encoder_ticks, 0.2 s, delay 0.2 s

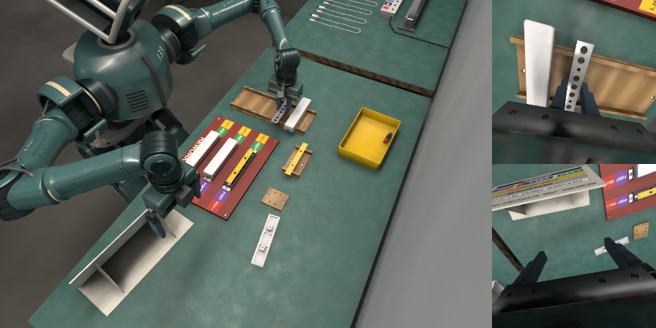R joints 116 51 -96 94 -72 104 -136, 460 -269 995, 0 0 -100, 0 100 0, 110. L joints 104 73 -112 117 -90 80 -42, 387 336 793, 0 0 -100, -100 -9 0, 24. Torso joints 259. Base. Camera 810 -506 1682, -35 50 -79, 83 56 -1
3373,2630,961,3119,1227,3228,504,110,3232,2882,768,3374,1020,2962,1565,24,259,0,0,2048

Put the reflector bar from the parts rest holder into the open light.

3372,2630,960,3119,1227,3228,504,110,3264,2816,819,3396,1076,3016,1647,18,259,0,0,2048
